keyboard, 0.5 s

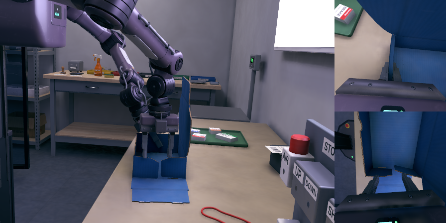R -12 325 958, 0 100 0, 98 0 18, 64. L -10 368 1203, 53 85 3, 6 0 -100, 8. Base. Camera 408, 1 20 98, 100 -6 0

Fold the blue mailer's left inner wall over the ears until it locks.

L> a1 f17 w2 x2
